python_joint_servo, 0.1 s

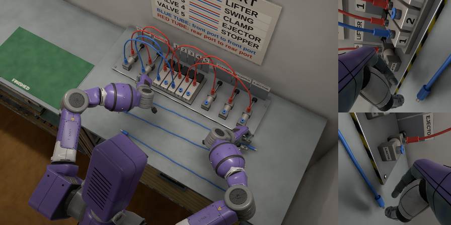R joints 132 37 -118 90 43 -76 50, 652 -284 51, 4 -67 -74, 100 6 0, 11, tips 15 29 125, 15 65 126, 7 44 74, -10 40 66. L joints 136 31 -125 86 50 -77 56, 651 284 49, -4 67 -74, -100 -6 1, 11, tips 15 -28 124, 15 -65 126, 6 -43 74, -10 -40 66. Torso joints 358. Base. Camera 37 -312 1482, 36 25 -90, 52 -86 -3
right.servo_j([2.308, 0.649, -2.055, 1.577, 0.753, -1.322, 0.868])
right.gripper.move(0.011)
right.move_thumb(0.015, 0.029, 0.125)
right.move_index(0.015, 0.065, 0.126)
right.move_middle(0.007, 0.044, 0.074)
right.move_ring(-0.010, 0.040, 0.066)
left.servo_j([2.372, 0.543, -2.177, 1.503, 0.876, -1.345, 0.976])
left.gripper.move(0.011)
left.move_thumb(0.015, -0.028, 0.124)
left.move_index(0.015, -0.065, 0.126)
left.move_middle(0.006, -0.043, 0.074)
left.move_ring(-0.010, -0.040, 0.066)
torso.move(0.358)
base.move(0.000, 0.000, 0.000)

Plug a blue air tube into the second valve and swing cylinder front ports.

right.servo_j([2.301, 0.634, -2.054, 1.555, 0.758, -1.317, 0.862])
right.gripper.move(0.010)
right.move_thumb(0.014, 0.029, 0.124)
right.move_ring(-0.010, 0.040, 0.065)
left.servo_j([2.362, 0.539, -2.177, 1.480, 0.877, -1.329, 0.967])
base.move(-0.025, -0.014, 0.000)
